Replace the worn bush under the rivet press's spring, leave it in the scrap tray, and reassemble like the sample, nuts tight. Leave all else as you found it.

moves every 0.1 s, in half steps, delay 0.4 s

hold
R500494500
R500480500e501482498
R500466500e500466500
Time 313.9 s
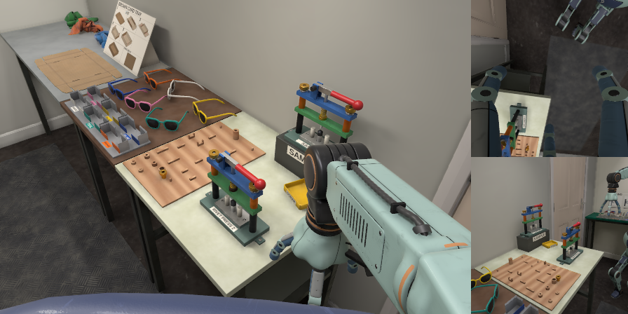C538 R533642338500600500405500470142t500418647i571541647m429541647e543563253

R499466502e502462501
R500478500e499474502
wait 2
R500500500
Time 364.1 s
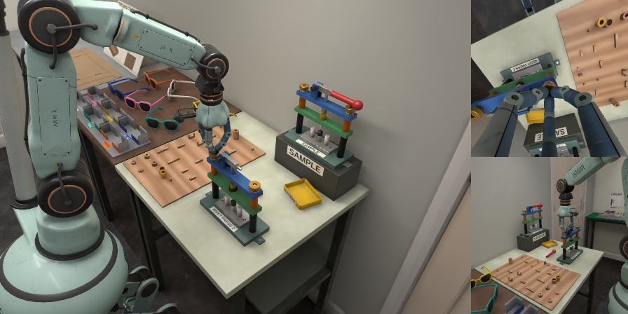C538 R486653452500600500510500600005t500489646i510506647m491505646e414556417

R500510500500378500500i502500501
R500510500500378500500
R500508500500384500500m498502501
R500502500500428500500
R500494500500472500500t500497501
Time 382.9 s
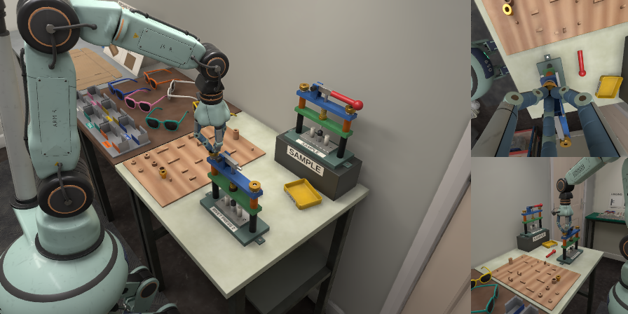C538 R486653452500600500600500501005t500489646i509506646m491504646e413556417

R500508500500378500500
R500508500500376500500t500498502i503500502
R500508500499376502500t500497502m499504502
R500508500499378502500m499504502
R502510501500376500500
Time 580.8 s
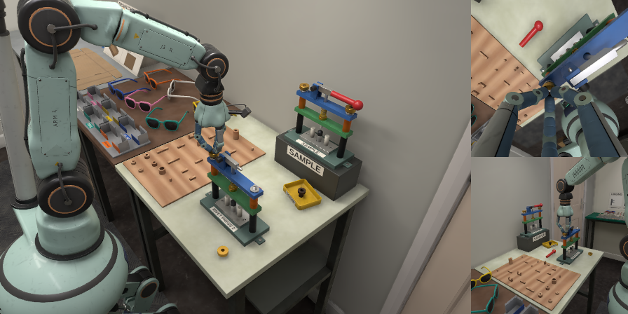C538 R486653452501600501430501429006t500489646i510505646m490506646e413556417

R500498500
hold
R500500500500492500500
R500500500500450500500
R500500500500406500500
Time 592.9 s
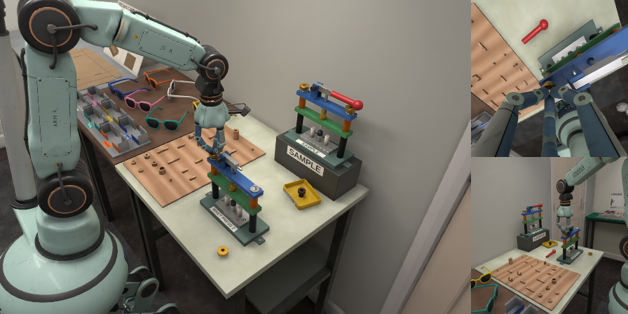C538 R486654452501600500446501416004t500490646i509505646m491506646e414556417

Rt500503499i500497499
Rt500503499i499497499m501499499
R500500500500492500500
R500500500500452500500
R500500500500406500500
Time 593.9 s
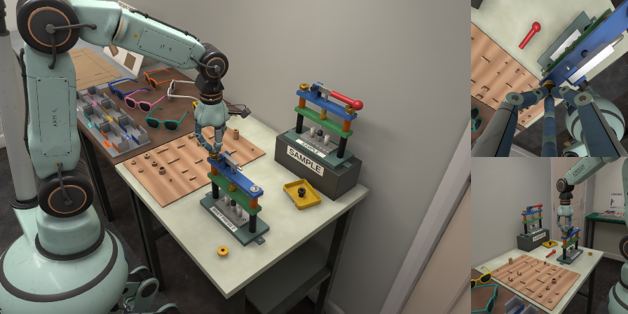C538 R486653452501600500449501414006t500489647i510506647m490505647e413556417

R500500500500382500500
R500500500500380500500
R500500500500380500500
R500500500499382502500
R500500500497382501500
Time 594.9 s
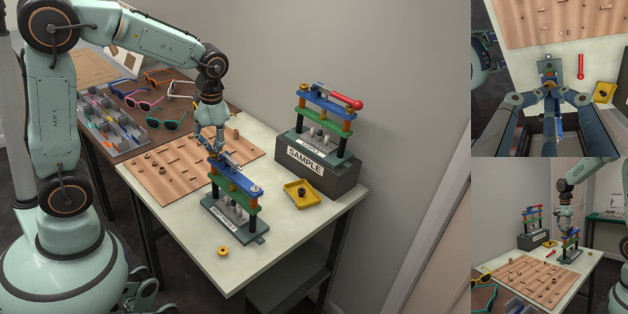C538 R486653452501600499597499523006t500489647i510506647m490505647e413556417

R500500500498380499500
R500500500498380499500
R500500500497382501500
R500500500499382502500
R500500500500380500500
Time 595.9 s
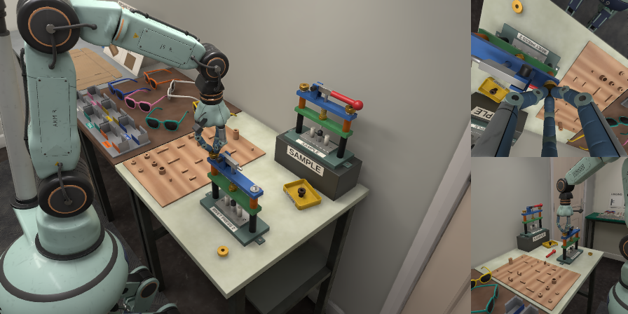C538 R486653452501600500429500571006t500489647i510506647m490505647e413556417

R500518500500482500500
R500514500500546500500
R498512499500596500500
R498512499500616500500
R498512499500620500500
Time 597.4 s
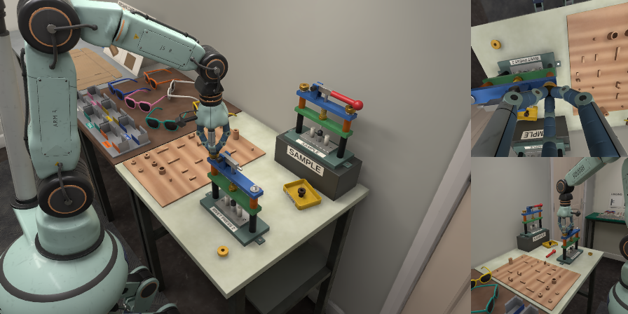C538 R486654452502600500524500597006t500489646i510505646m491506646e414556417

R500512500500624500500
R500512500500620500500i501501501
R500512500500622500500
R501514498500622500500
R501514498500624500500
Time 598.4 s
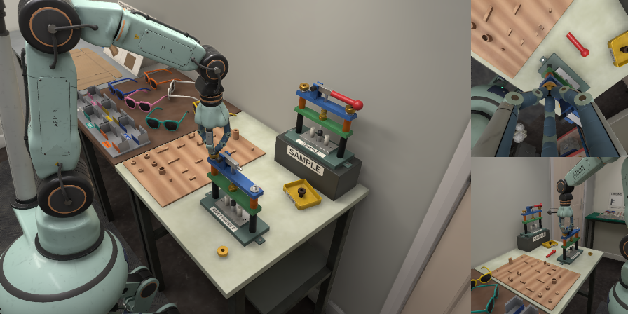C538 R486654452501600500569500428006t500489647i510505647m491506647e414556417

R500514500499622502500
R500512500499614502500
R500504500497572501500i501501501
R500494500
R500494500500508500500m498500500
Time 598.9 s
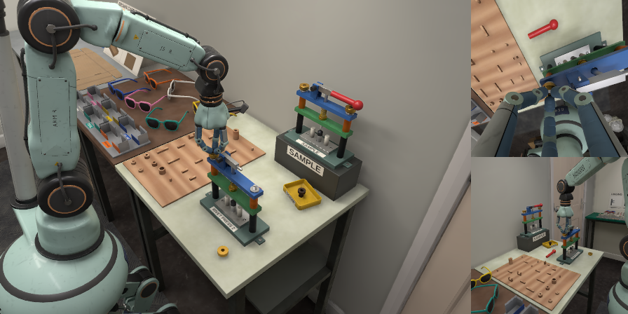C538 R486654452501600501466501406006t500489647i509505647m491506647e414556417

Rm500501500
Rt500500499i499500499
hold
R500500500500492500500
R500500500500450500500m501500499
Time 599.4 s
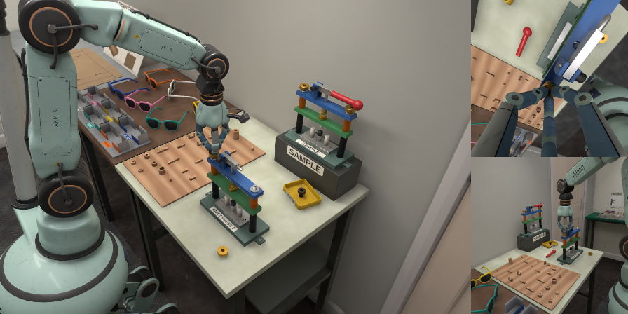C538 R486653452501600501422501438007t500488647i510506647m489505647e413556417

R500500500498406499500
R500500500498388499500
R500500500500384500500
R501500498500382500500
R501500498500384500500
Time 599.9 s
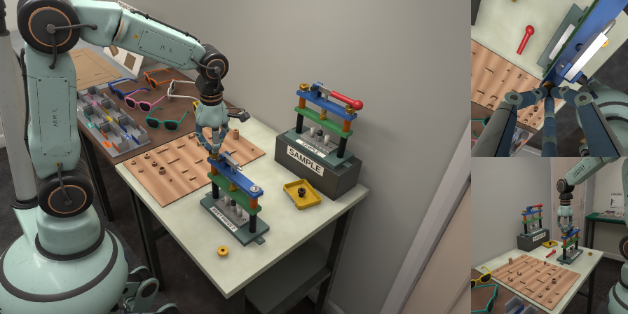C538 R486653452501600501440501420006t500488646i509506646m490506647e413556417

R500500500500382500500
R500500500500380500500
R500500500500380500500
R500500500500384500500
R500500500500382500500
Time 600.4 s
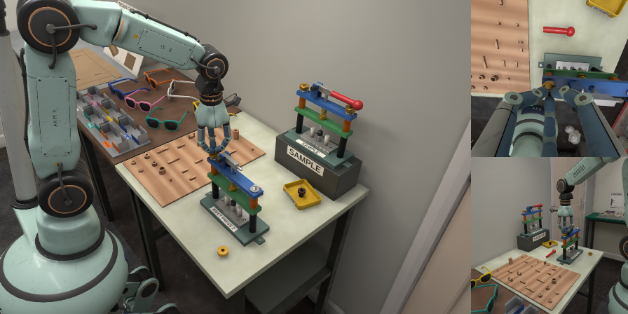C538 R486653452501600500543500409006t500488646i509506646m491506646e413556417

R500500500500382500500
R500500500498382499500
R500500500498382499500
R500500500500382500500
R500500500500384500500
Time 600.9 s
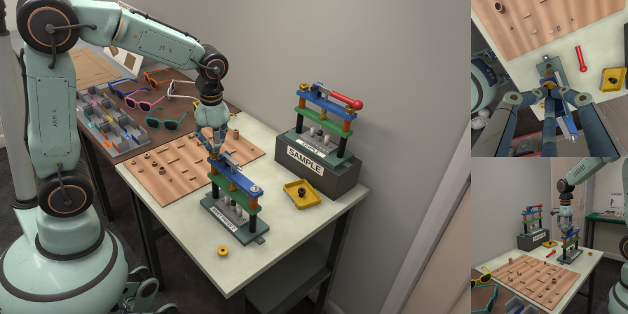C538 R486653452501600501599499487006t500488646i509506646m491506646e413556417

R500500500500382500500
R500500500500382500500
R500500500500382500500
R500502500500390500500
R500510500500432500500
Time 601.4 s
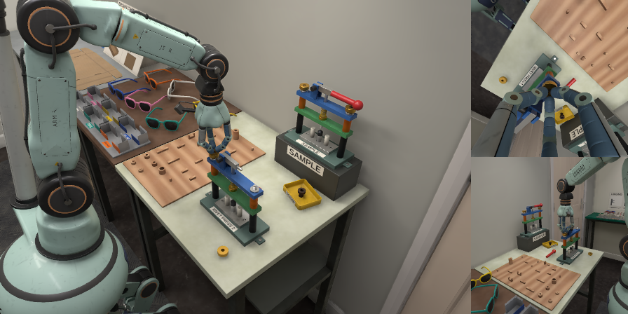C538 R486653452501600501557499582006t500488646i509506646m491506646e413556417

R500516500500484500500
R498512499500546500500
R497510501500592500500i500499500m500499500
R499510502500616500500t500503499i495497498m505497498
R500510500500620500500t500507497i490494495m509494495
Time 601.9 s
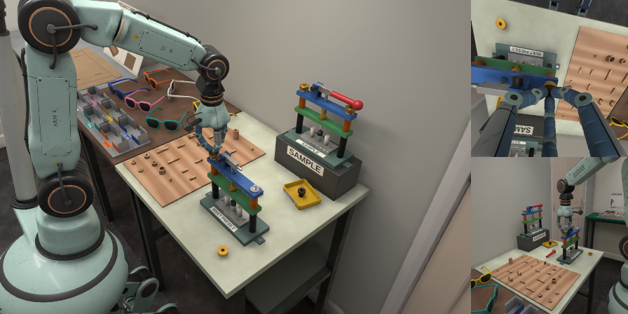C538 R486654452500600501465499594006t500489646i509506646m491506646e414556417

R500510500499620502500t500509496i488494493m511493493
R499508502502622501500t500506497i491496495m509495495
R499508504502620501500t500504498i493497496m507496496
R497508501502622501500t500503499i494498497m505497497
R497508501500620500500t500502499i495498497
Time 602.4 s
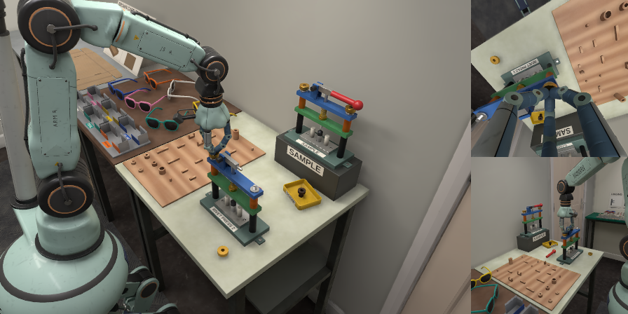C538 R486655452501600501540499592000t500491645i507503645m494504645e414556417

R499508502500620500500i495498498m504497498
R500508500502620501500t500501500
R500508500502622501500t500502500
R500508500500620500500t500503499i494498497
R500508500500622500500t500502499i495498497
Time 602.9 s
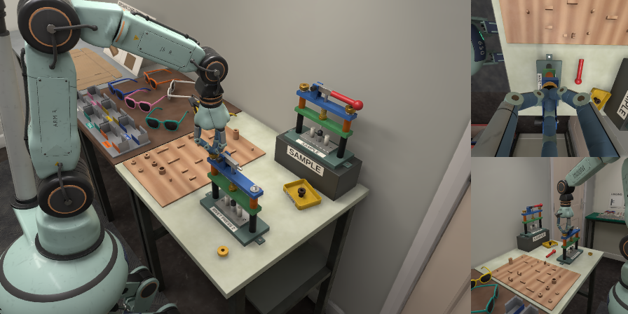C538 R486655452501600500600499495000t500492644i506503644m494504644e414556417

R499508502502622501500i496499498m503497498
R499508502502620501500t500501500i497499499m502498499
R502508501499622502500
R500508500499620502500i495498498m503497498
R500510500500622500500
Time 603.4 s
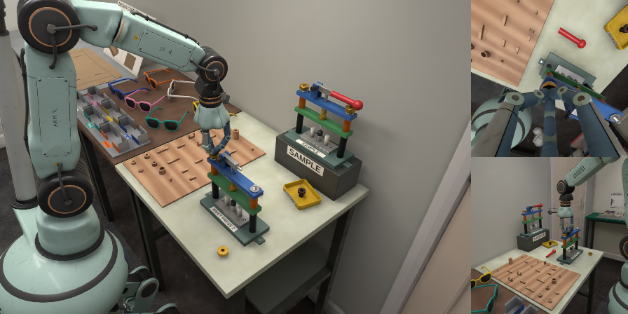C538 R486655452501600500550500413000t500492644i507503645m494504645e414556417

R500508500500614500500i496499499m503498499
R500500500500570500500m502498499
R501492498499528502500i497500499
R501492498t500501500i498500499m501499499
R500496500t500497501i503502501m497502501
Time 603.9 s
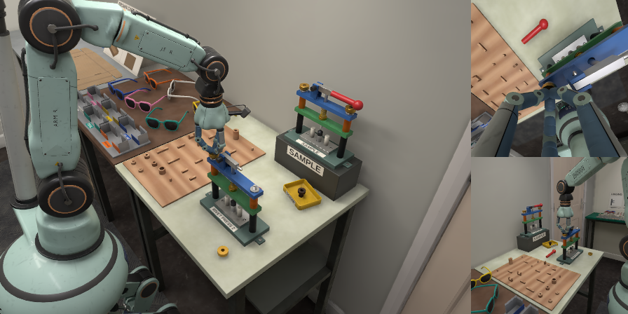C538 R486655452501600501445501416000t500492644i507503645m494504644e414556417

hold
Rt500498501m498501501
R500500500501494498500t500493501i506504501m493504501
R500500500501466498500t500483501i515509501m485508501
R500500500500434500500
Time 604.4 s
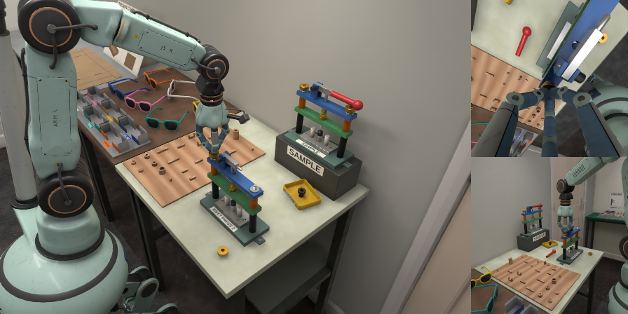C538 R486654452500600500422500437001t500491646i508504645m493505645e414556417

R500500500500418500500m490505500
R503500499500418500500i511502501
R505500497500416500500i513503502
R503502497500416500500i512504502
R504502499500414500500i514502502
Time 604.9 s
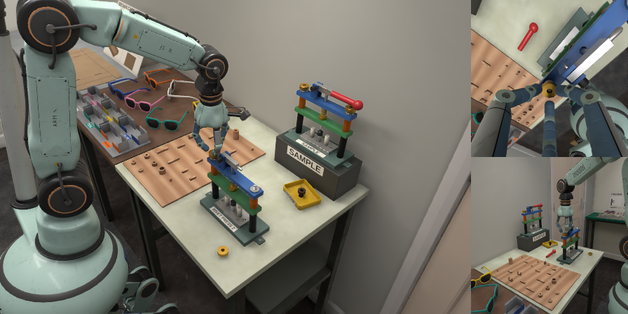C538 R485654452501600501441501420029t500475647i515512646m480512647e413556417

R508504502502416501500i517501503
R506508502501424503500i515501502
R500508500500440500500i500499500
R498508499500456500500i495498499
R498510499500468500500
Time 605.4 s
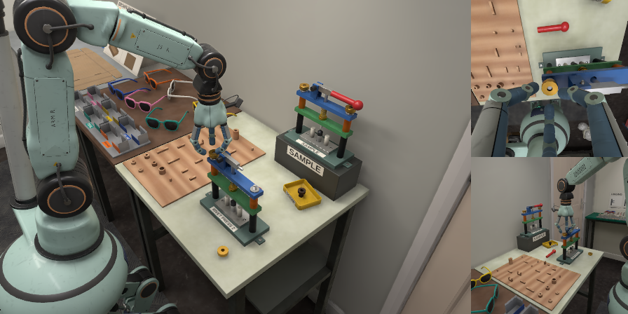C538 R485653452501600500521500402040t500472647i524515646m476514647e413556417

R500510500500474500500i496499500
R500510500500474500500
R500510500500478500500
R500508500500482500500
R502504501500488500500
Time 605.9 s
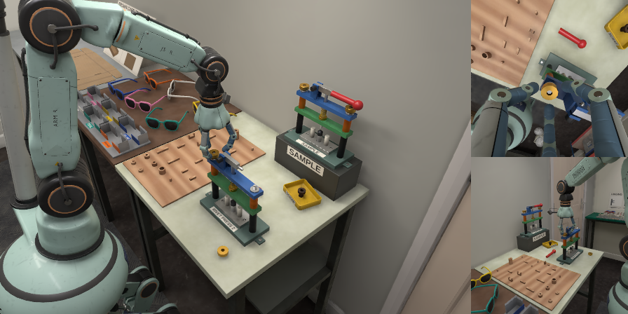C538 R486655452501600501561500421041t500472647i527514646m476514647e414556417

hold
R500500500
hold
Rt500506499i495498500m504498500
hold
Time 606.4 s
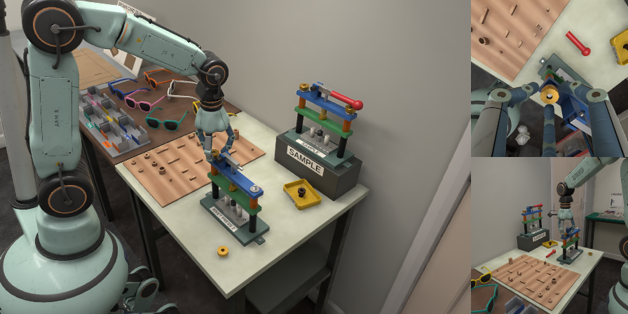C538 R486658452501600501575500434040t500472647i525514647m476514647e415556418

Rt500506500i495497500m504498500
Rt500505500i495497500m504498500
Rt500499500i495497500m504498500
Ri500500499m504498500
Rt500514494i484491491m515492492
Rt500527487i470483479m529484480
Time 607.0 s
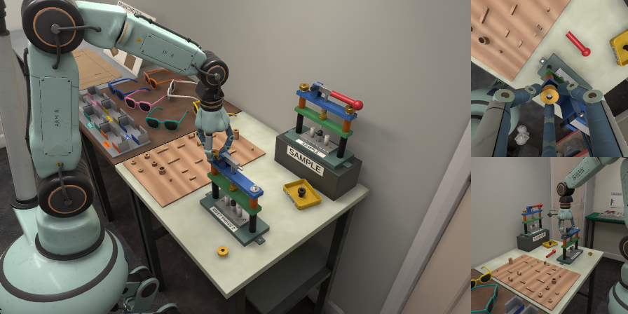C538 R486658452501600501575500433030t500478647i520512647m479512647e415556418

Rt500528485i468481477m531482477
Rt500524487i471483480m527484481
Rt500526485i468482476m530481477
Rt500529483i464480473m533479474
Rt500532480i462479468m536478469
hold
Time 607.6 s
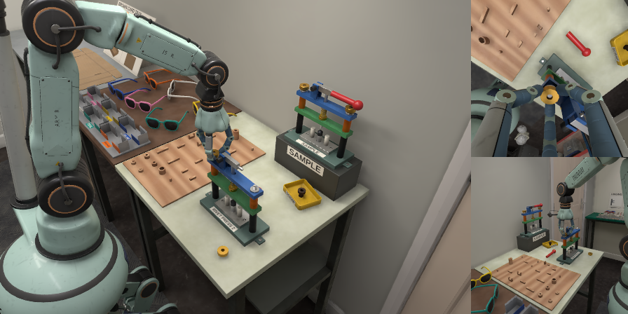C538 R486658452501600501575500434024t500480646i518510646m483511646e415556418

hold
Rt500531480
hold
hold
R501496498500508500500
R501496498500516500500
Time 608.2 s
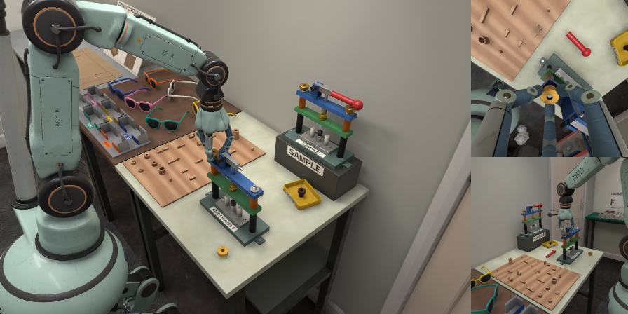C538 R486658452501600501575500434024t500481646i517510646m483510646e415556418

R500498500500522500500
R500498500500526500500
R501496498500530500500
R501496498500530500500
R501498498500530500500
R501498498500530500500
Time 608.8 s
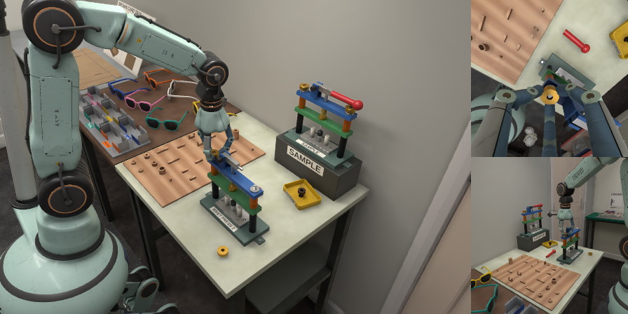C538 R486658452500600501566500425024t500481646i517510646m483511646e415556418

R500496500500528500500
R500496500500528500500
R503498499500524500500
R501498498500520500500i461480468m535477470
R501496498
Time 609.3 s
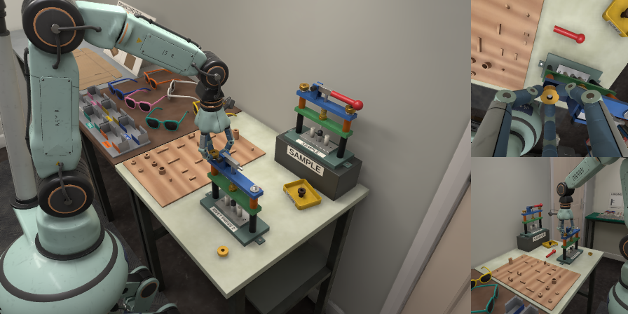C538 R486658452500600501543501410024t500481646i518510646m483511646e415556418

Ri461482469
hold
hold
Rt500517492i477490488m520486488
Rt500501500i499500500m501500500
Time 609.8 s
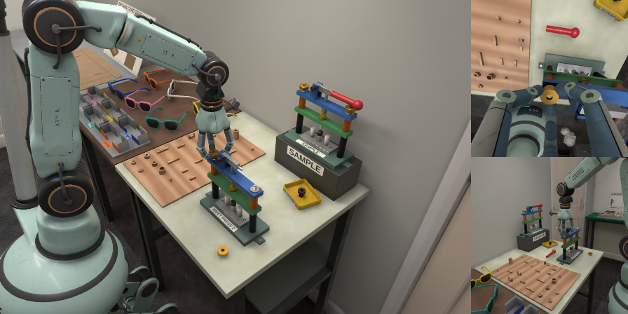C538 R486658452500600501528501404024t500481646i518508646m484512646e415556418

Rt500498500i502501500m498501500
Rt500497499i503501499m497502499
R500500500t500498499m498501499
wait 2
Rt500499501i501502501m498500501
R500500500500494500500t500498501m498499501
R500500500500480500500i501502501m498499501
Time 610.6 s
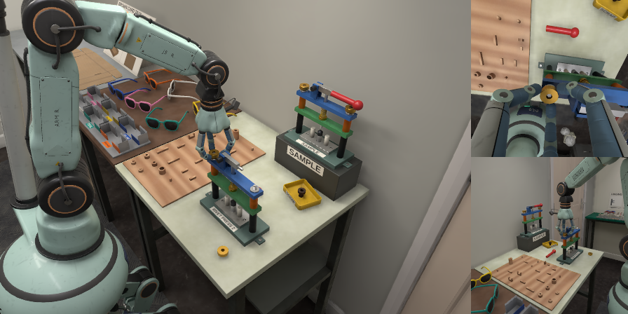C538 R486657452501600501528501404032t500476646i521510646m480514646e415556418

R500500500498466499500
R500500500498456499500i501501500
R500500500500452500500m499500500
R500500500500454500500
R500500500500462500500
R500500500500472500500
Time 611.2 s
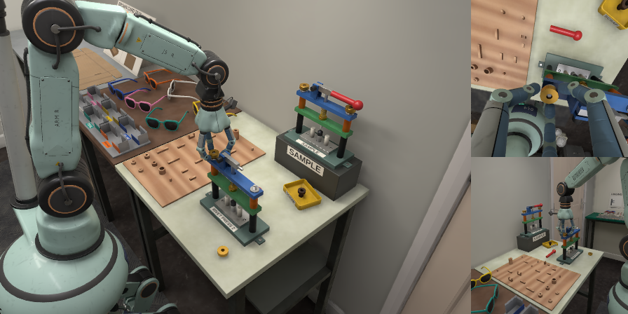C538 R486657452501600500541500409035t500474647i522512647m478513647e415556418

R500500500500482500500
hold
hold
hold
hold
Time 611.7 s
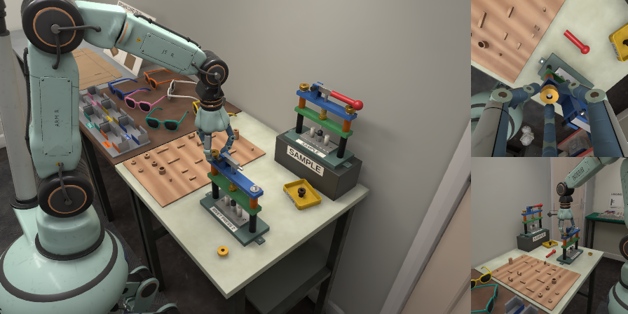C538 R486657452501600500572500431036t500474647i523513647m477513647e415556418

hold
R500502500
hold
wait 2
Rt500505500i496498500m504497500
hold
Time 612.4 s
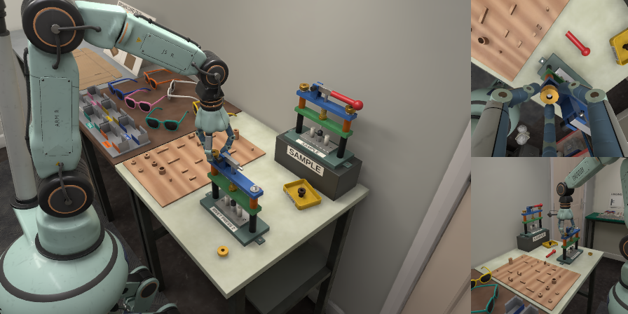C538 R486658452501600500574500433036t500474647i523513647m477513647e415556418

Rt500505500i496498500m505497500
Rt500500499i495498500m505497500
Rt500506498i493496497m507496497
Rt500519491i478487487m522487486
Rt500530483i466480474m535480473
Rt500533479i463479468m538479468
Ri464479469
Ri465478470
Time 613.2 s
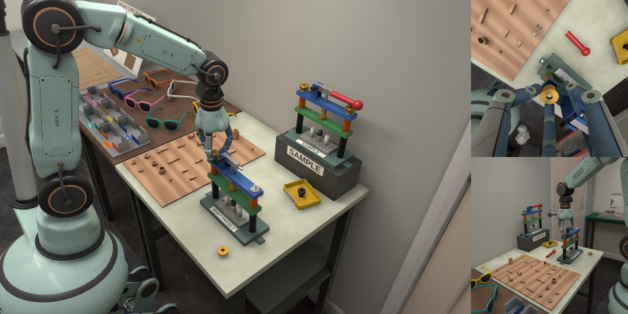C538 R486658452501600500574499433028t500478647i519511647m481511647e415556418

Rt500531481
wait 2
R500498500500506500500
R500498500500514500500
R501498498500520500500
R500498500500524500500
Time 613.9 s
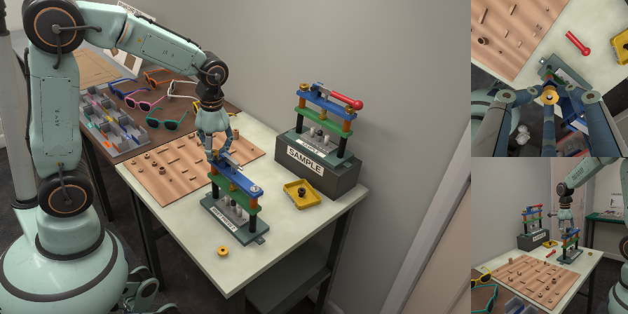C538 R486658452501600500574500433024t500481646i517511645m482509646e415556418

R500498500500526500500
R502498501500528500500
R502498501500530500500m534477470
R502498501500530500500i461483470m533476470
R502498501500528500500
